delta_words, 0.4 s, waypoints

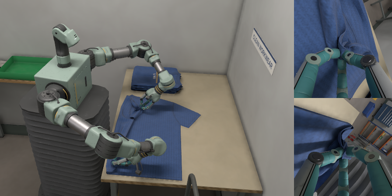R -114 1095 973, -83 55 5, -55 -83 4, 4, tips 0 -6 146, 9 7 147, -10 7 146. L 11 1090 1434, -61 79 3, -79 -61 5, 4, tips 0 4 147, 10 -8 147, -10 -8 147. Base. Camera 1936, 2 58 81, 100 -4 0

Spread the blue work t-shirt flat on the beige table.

R right 2 down 2 tipleft 1 open 26t500525482i469480473m531481473 L right 12 down 10 tipaway 0 open 28t500473481i468521473m531521473 B500499500
